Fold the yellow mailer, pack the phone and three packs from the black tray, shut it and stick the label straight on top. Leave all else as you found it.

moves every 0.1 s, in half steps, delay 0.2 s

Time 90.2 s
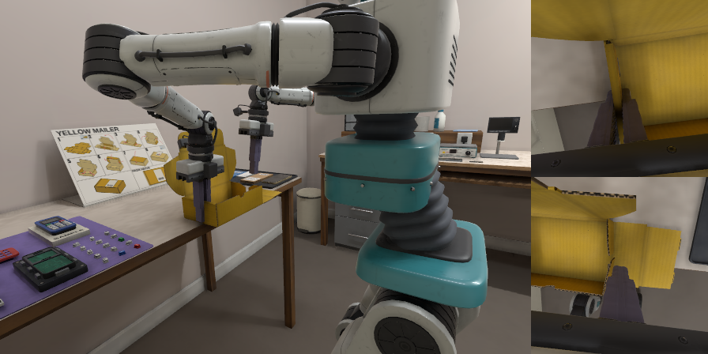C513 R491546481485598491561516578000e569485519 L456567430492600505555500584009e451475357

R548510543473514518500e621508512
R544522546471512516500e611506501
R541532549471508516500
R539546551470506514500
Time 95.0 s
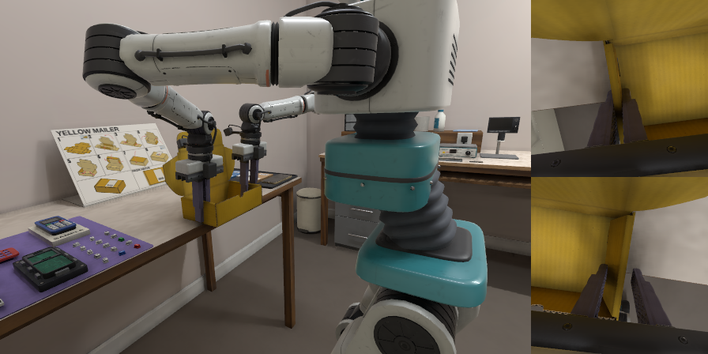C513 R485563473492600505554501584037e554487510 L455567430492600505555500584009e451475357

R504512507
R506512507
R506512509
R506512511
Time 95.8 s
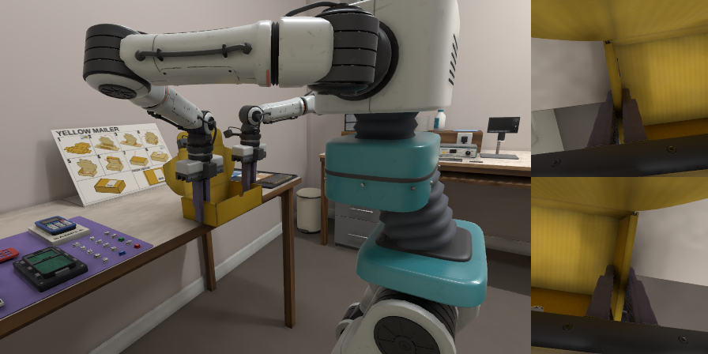C513 R485564473491600503554503584016e554488511 L456567431492600505555500584009e451475357

hold
hold
hold
R503518504500500498504
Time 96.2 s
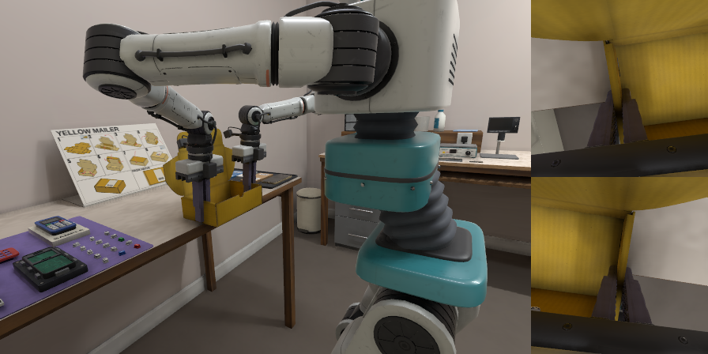C513 R486564474492600505554500584009e554488510 L456567431492600505555500584009e451475357

R502526502
R502534502
R503540504
R503540504
hold
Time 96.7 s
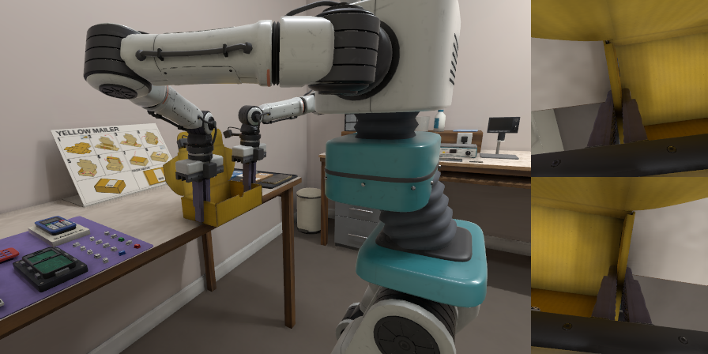C513 R486564474492600505554500584009e554488510 L456567431492600505555500584009e451475357

hold
R504526501500500498504
hold
R504526501
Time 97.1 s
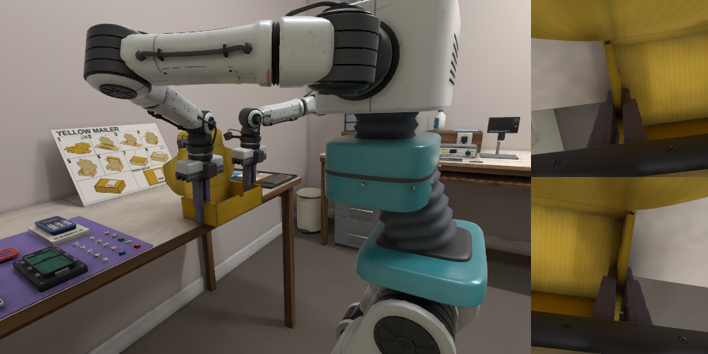C513 R485566474492600505554500584009e554489510 L456567431492600505555500584009e451475357

hold
hold
R502498500 L498492500
R500476500500500500500 L496476501500500500500
R498474500 L496474503
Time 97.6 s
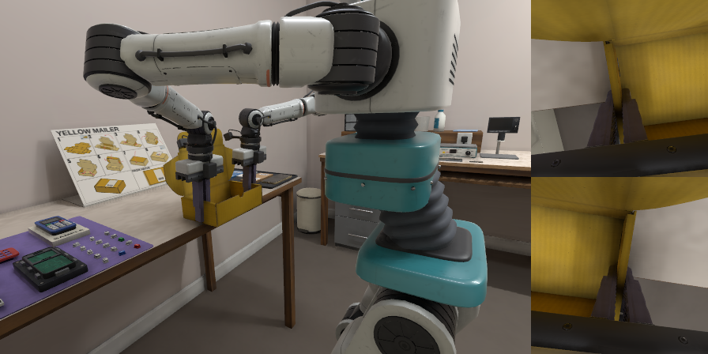C513 R485566474492599506554500584009e554489510 L456567431492600505555500584009e451475357

hold
R500498500
hold
R500500500
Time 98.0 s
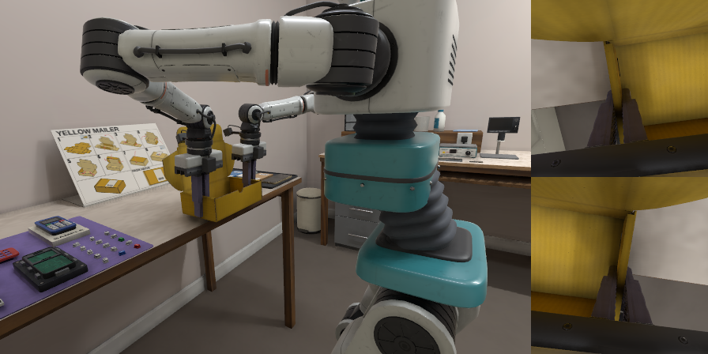C513 R485563474492599506555500584009e554487510 L455563431492600505555500584009e451474356

hold
L500500500
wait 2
B503500500
L500500500 B512500500
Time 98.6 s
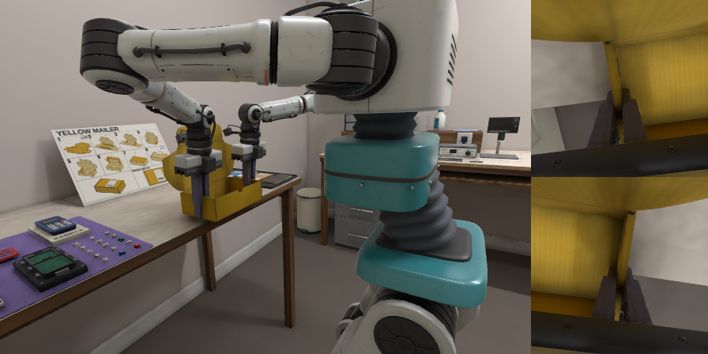C513 R485563474492599506554500584009e554487511 L455563431492600505555500584009e451473356

L500500500 B524500502
B536500503
B546500503
B554500504
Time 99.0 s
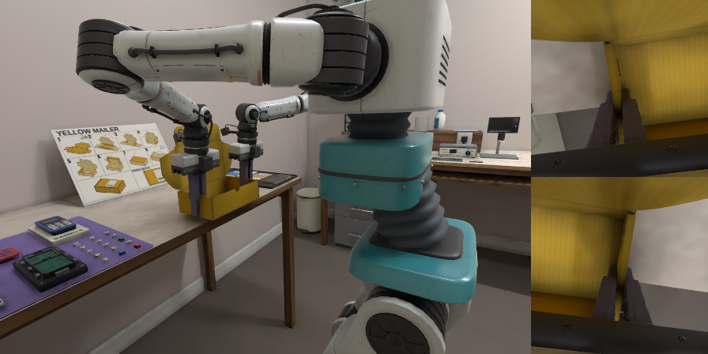C513 R481562477491599506554500584009e549487514 L451563433492600505554500584009e447473359

B560500505
B562500505
B561501504
B558501504
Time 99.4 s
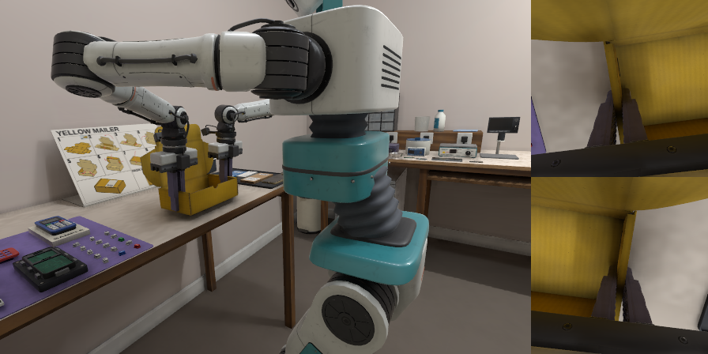C513 R461563489491599505553500585009e529487527 L431563445492600505553500585009e428473371

B553500504
B545500504
B534500503
B523500502
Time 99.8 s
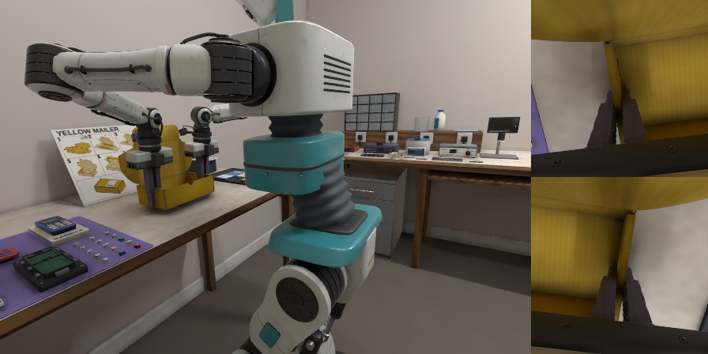C513 R437563503492600505552500585009e505487541 L409563458492600505552500585009e407473384

B511500501
hold
hold
R514504528500504500500 L507504531500504500500 B501500500
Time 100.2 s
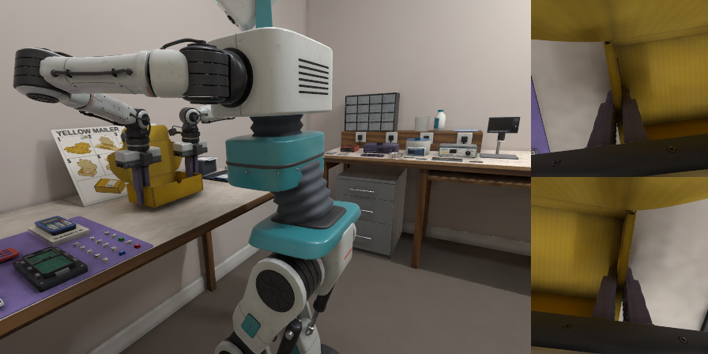C513 R427563508492600505551500586009e495487547 L399563464492600504552500586009e398473389

R521514553500508500500 L509512562500508500500
R517522541500506500500 L506518548500506500500
R507518513500502500526 L503518516500502500526
R502510498 L500512500
